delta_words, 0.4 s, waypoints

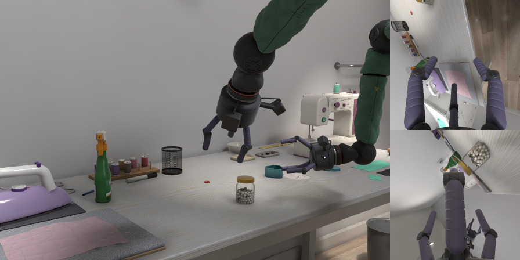R 272 318 1309, -99 12 3, 11 98 -19, 102. L 69 197 947, -17 83 53, 65 50 -58, 78. Camera 455, 0 17 99, 100 0 0

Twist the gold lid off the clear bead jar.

R left 34 down 45 away 2 tipaway 11 cw 1 tipleft 1 open 1 L left 5 down 4 away 27 tipnear 7 cw 3 tipleft 10 close 3
